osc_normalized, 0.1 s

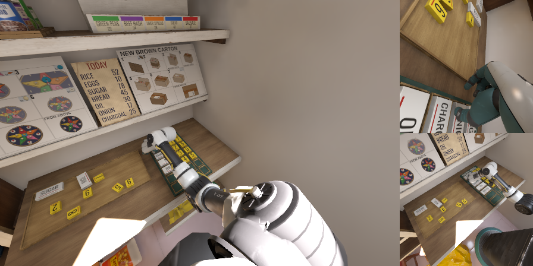R 632 -237 58, 43 -20 -88, 46 89 2, 23, tips 15 21 124, 15 73 125, 7 43 74, -10 40 66, -21 39 60. Base. Head -45 40. Camera 52 -64 660, 54 -54 -65, -71 -71 0

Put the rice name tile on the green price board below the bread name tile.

[-0.003, -0.001, 0.002, 0.000, 0.000, 0.000, 0.52, 0.000, 0.000, 0.000, 0.000, 0.000, 0.000, 0.000, 0.000, 0.000, 0.000, 0.000, 0.000, 0.000, 0.000, 0.000, 0.012, -0.007, 0.046, 0.000, 0.000]
